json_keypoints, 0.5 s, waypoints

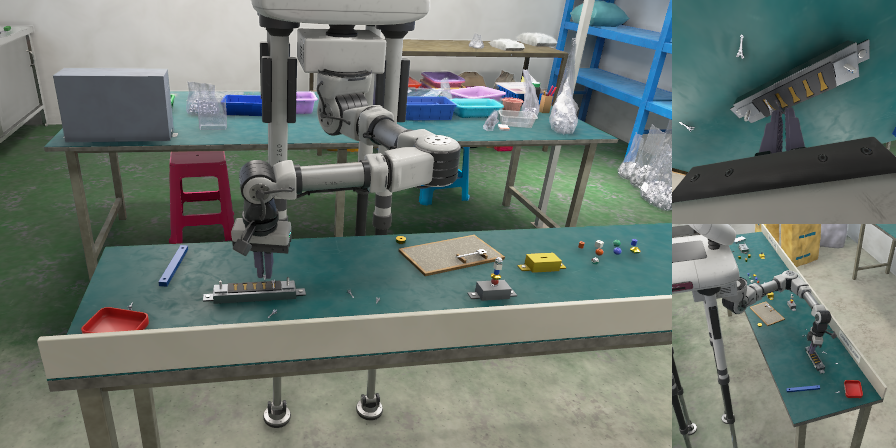R 586 -212 901, -19 4 -98, -23 -97 0, 6. Base. Camera 1574 -232 1502, -88 15 -44, 15 99 4
{"arm": {"points": [608.9, -216.9, 1018.1, 588.7, -199.1, 900.5, 582.6, -224.8, 900.6]}, "base": [0.0, 0.0, 0.000]}

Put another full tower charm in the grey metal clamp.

{"arm": {"points": [608.0, -219.1, 1004.9, 587.6, -202.5, 887.2, 582.0, -226.1, 887.4]}}
